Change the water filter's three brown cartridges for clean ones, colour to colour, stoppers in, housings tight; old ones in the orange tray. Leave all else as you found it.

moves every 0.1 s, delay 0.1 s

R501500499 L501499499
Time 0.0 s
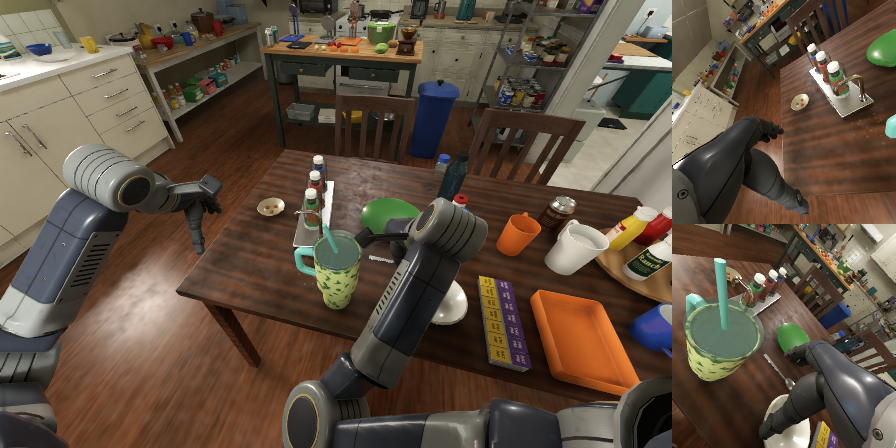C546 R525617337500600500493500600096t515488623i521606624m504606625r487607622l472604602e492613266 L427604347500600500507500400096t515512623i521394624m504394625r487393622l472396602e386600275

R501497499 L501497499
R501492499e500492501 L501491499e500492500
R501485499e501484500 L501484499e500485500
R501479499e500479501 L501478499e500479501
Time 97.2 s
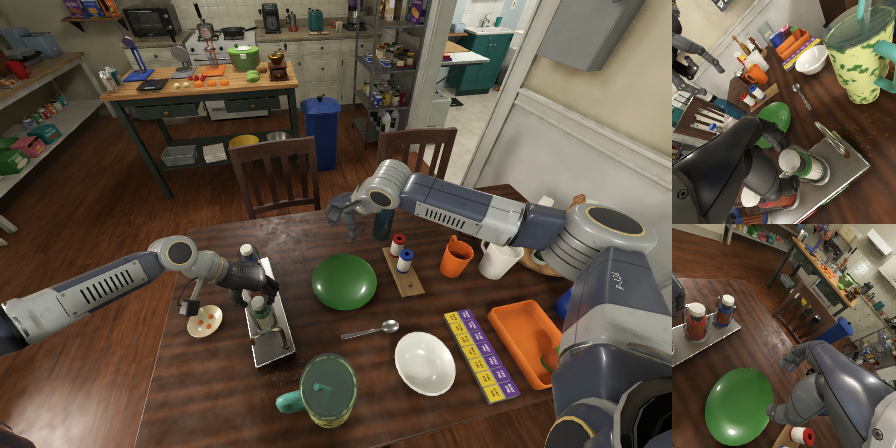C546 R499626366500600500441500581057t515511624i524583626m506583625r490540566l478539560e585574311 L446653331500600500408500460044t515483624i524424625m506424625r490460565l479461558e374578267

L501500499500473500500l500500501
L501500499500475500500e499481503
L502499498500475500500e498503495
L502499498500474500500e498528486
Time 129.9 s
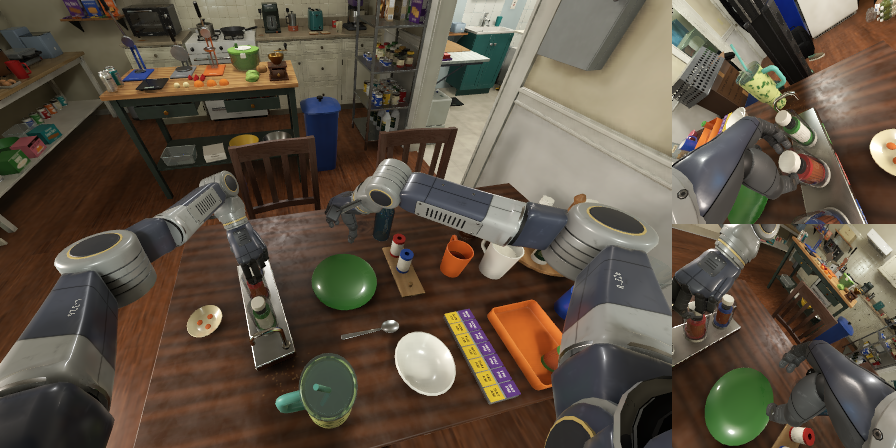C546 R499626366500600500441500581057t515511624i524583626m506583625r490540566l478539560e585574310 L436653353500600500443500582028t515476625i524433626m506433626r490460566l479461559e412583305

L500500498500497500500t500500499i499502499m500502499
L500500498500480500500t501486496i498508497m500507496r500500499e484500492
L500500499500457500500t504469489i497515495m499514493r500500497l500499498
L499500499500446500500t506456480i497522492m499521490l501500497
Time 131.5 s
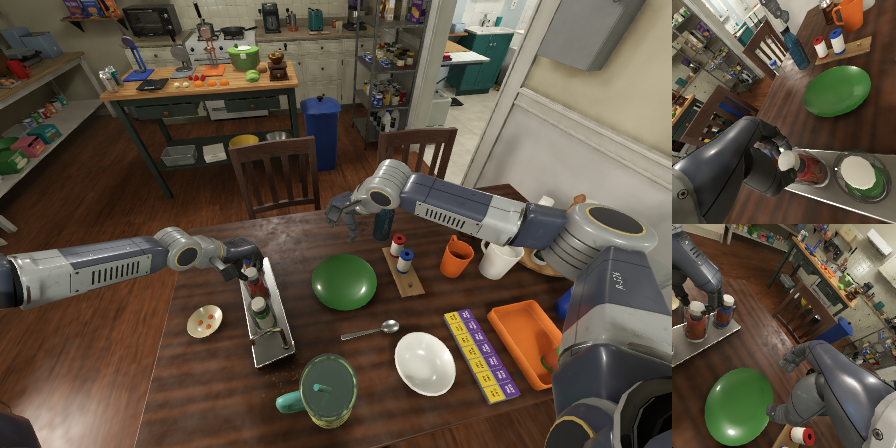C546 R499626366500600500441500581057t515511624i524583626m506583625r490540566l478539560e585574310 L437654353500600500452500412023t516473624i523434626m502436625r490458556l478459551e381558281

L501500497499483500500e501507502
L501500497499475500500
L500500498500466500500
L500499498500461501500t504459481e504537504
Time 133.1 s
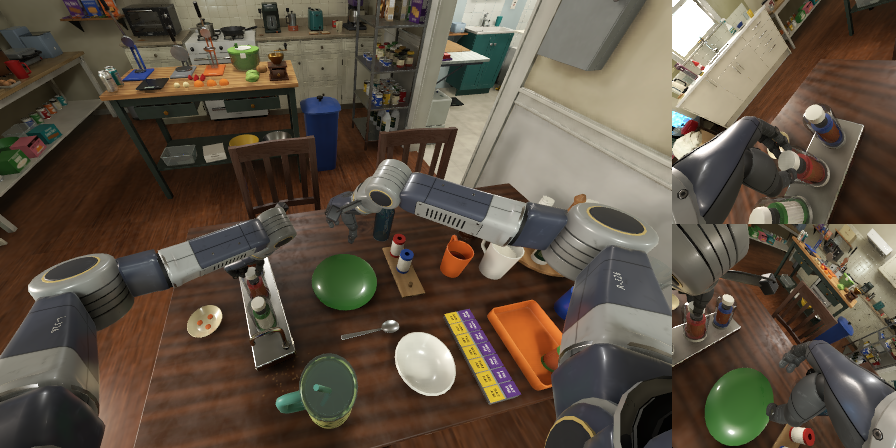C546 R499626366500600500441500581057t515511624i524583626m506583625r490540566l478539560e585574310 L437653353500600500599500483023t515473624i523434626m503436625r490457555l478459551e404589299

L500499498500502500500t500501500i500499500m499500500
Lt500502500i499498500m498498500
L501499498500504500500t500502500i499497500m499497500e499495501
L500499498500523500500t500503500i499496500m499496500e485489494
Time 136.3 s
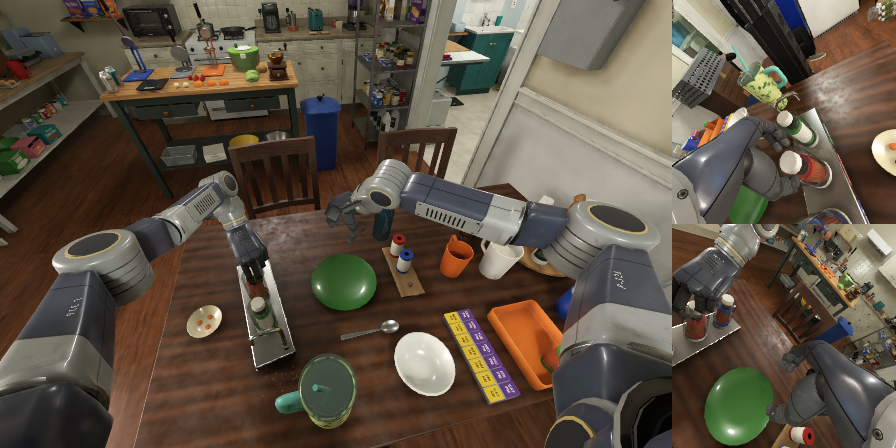C546 R499626366500600500441500581057t515511624i524583626m506583625r490540566l478539560e585573310 L437653353501600499443501582045t515483624i524423625m506423625r490460566l479461559e412583305

hold
hold
L500500499t500491500i500508500m500509500
L500500499501499500500t500488500i500511500m500512500
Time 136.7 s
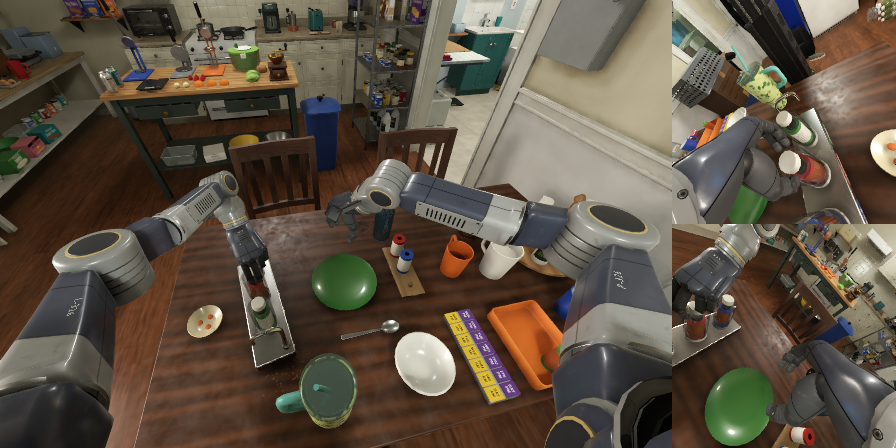C546 R499626366500600500441500581057t515511624i524583626m506583625r490540566l478539560e585573310 L437653353500600500443500582041t515481624i524425625m506425626r490460566l479461559e412583305

Lt500488500i500511500m500513500
L500499498500495500500i500510500m500506500
L500499498500475500500t501493498i499502499m500504498e478503488
L500500498500454500500t503476491i498509496m500512494r500500497l500499498
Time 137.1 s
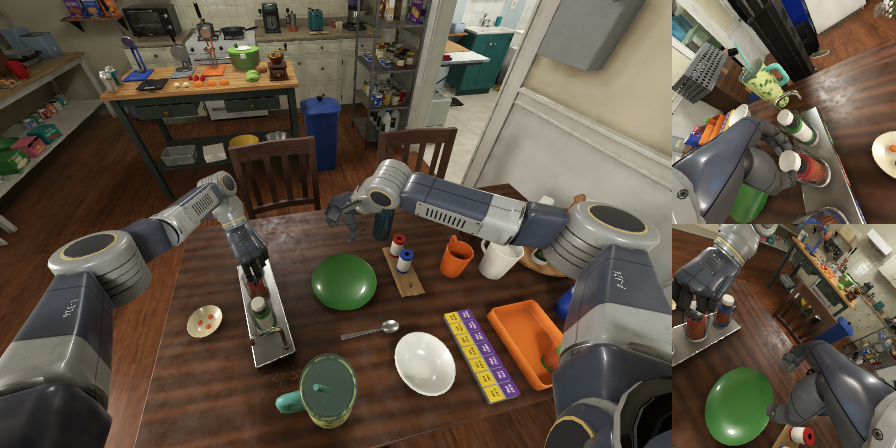C546 R498626366500600500441500581057t515511624i524583626m506583625r490540566l478539560e585573310 L436653353500600500430500571027t514475625i525434626m506434626r490460566l479461559e407583303

L499500498500445500500t506461482i497517493m499518490l501500497e449511461
L499499498500443500500t507457480i497520493m499520490r500500497l501499497
L500499497500442500500m499522490r500500497l501499498e458509453
L501499498501444500500i497521493r500500497l501499498
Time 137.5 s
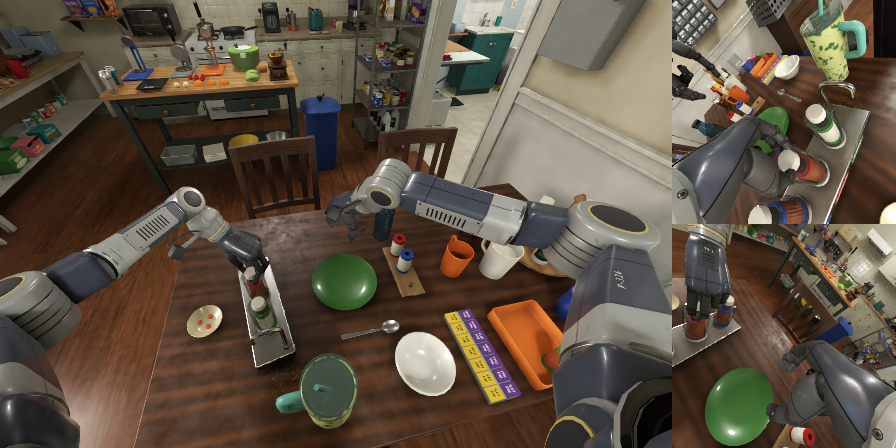C546 R499626366500600500441500581057t515511624i524583626m506583625r490540566l478539560e586573310 L437653353499600500400499494024t513473624i524434625m506434625r490460563l479460556e386587283

L501498498501451499500r500500497l500500498e475494467
L501498498501459499500r500500497l500500498e481471484
L501499498500464500500e488448501
L501499498500470500500t509459480r500499497l500499498
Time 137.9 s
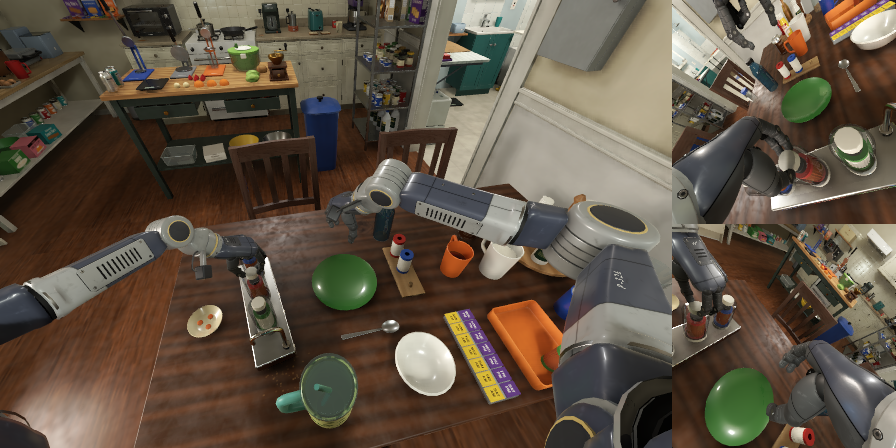C546 R499626366500600500441500581057t515511624i524583626m506583625r490540566l478539560e586573310 L437653353500600500425500434024t513473624i526435625m507434626r490460559l479460554e378576275

L501499498500477501500e504460513
L501499498500481501500
L501499498500482500500t509459480r499499499l500499499e510473515
Re499505500 L501499498500482500500
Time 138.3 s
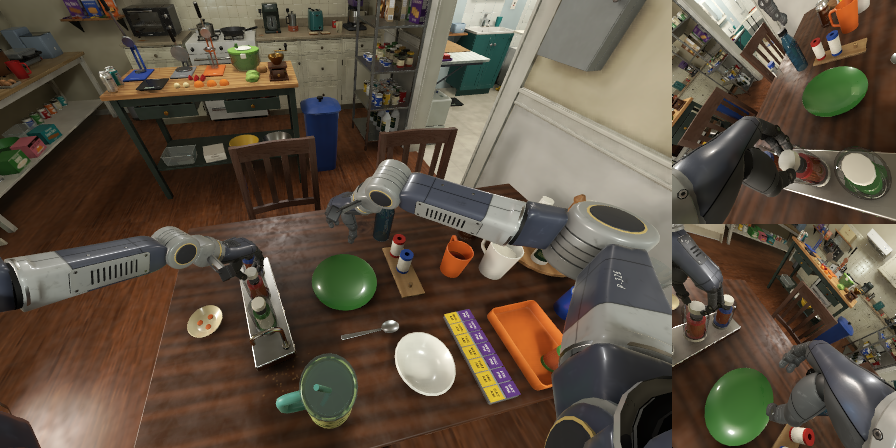C546 R499627366500600500441500581057t515511624i524583626m506583625r490540566l478539560e585574310 L436654353500600500450500413024t514473624i526434625m507434626r490459557l478459552e379561279

L502499497499481501500
L502500497499475501500t509459480i495521492m499523489r500499499l500500499
L502500498500467501500
L502499498500462500500e505537504
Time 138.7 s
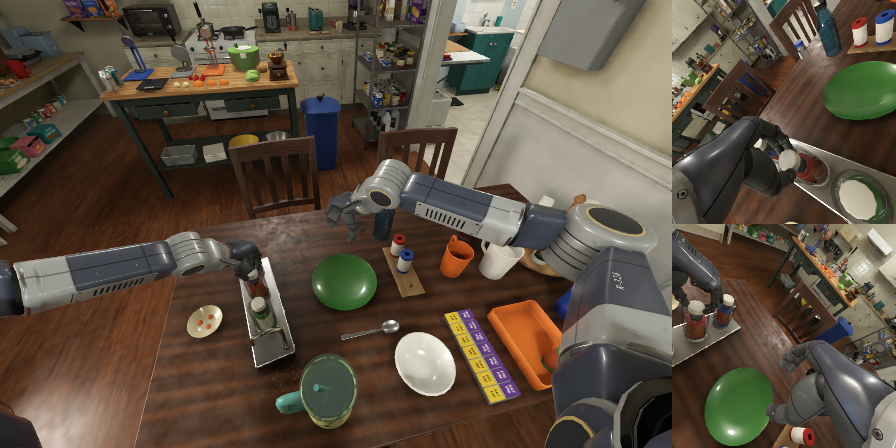C546 R499626366500600500441500581057t515511624i524583626m506583625r490540566l478539560e586574310 L436653353500600500486500401024t514473624i525434625m510433626r490458556l478458551e379569278

L502499498500455500500
L503499498500448501500e526529528
L503499499499444501500
L502499500499443501500e541524535
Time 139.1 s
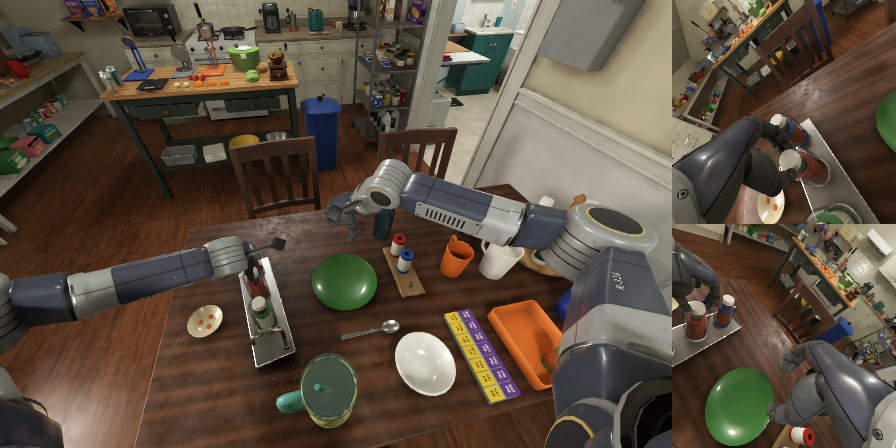C546 R499626366500600500441500581057t515511624i524583626m506583625r490540566l478539560e585574310 L436653353501600500558500419024t515473624i525434625m510434626r490458556l478458551e388582288

L502499500500443501500t510458480m495524488r500499500e544521532
L502499500500444501500
L502499499500462500500e530511517
L502499500500485500500
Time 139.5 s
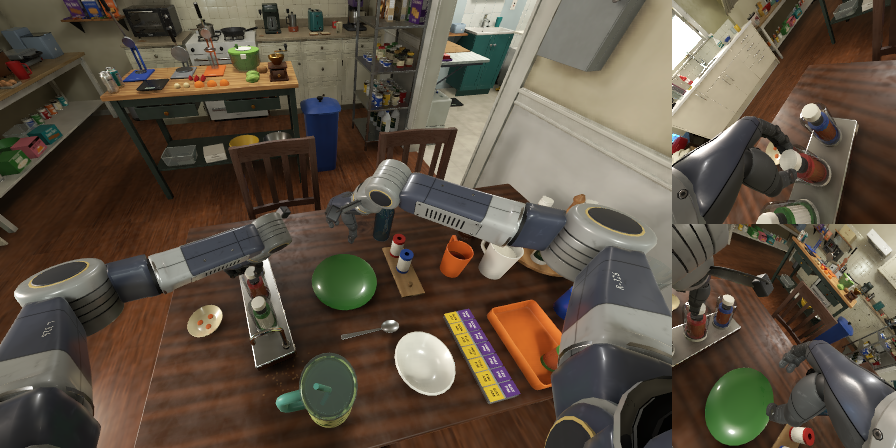C546 R499626366500600500441500581057t515511624i524583626m506583625r490540566l478539560e585574310 L436653352500600500598500480025t515473624i526434625m512434626r490457556l478458551e403590298

hold
L501499500
L500499499500500500500
Lt510458479m494524487
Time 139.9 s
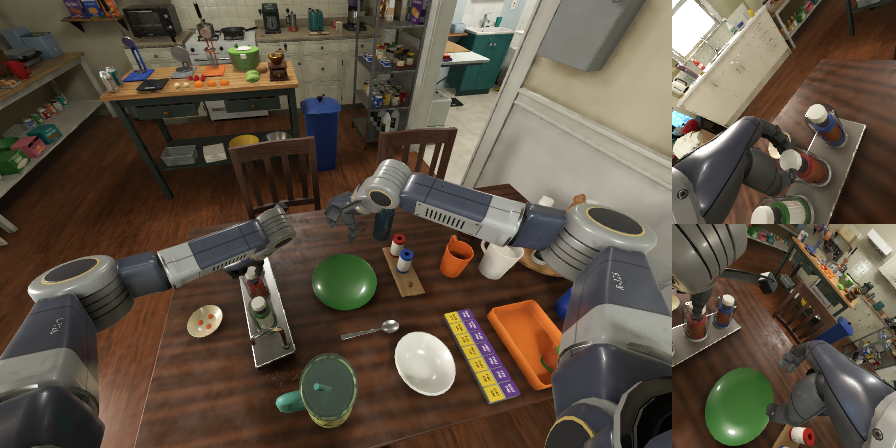C546 R499626366500600500441500581057t515511624i524583626m506583625r490540566l478539560e585574311 L436653352500600500599500483025t517474624i525434625m511434626r490457556l478458551e404590299

hold
hold
Lt507458481i496520493
L501499501500501500500t502479493i498510497m497511495
